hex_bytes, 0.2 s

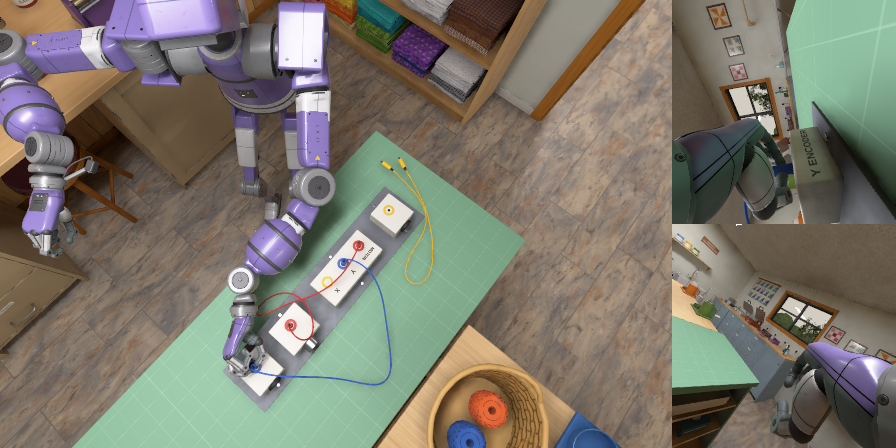R -620 838 223, -3 85 -53, -5 -53 -85, 10, tips 18 29 107, 17 65 108, 7 43 74, -10 40 66. L -203 1001 -41, 58 37 -73, 70 22 67, 1, tips 15 -35 106, 19 -57 107, 7 -45 63, -10 -44 56. Base. Camera 1066, -1 95 32, 100 1 0

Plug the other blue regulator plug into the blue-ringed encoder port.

800800800800800800E5380080080080080080080080080080080080080F805807800800800FFF7E77F37FC800800800800800800800800800800800800
